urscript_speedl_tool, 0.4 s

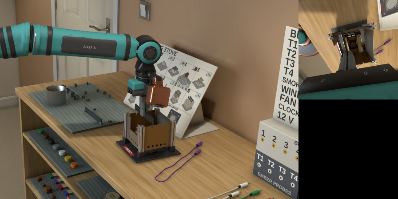R 9 648 1537, 0 100 0, 90 0 45, 2. Base. Camera 795, 2 36 93, 100 -4 0

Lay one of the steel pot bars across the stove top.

speedl(in_tool([-0.001, 0.001, 0.020, 0.00, 0.00, 0.00]), a=5)
rq_move(254)
set_base([0.000, 0.000, 0.000])
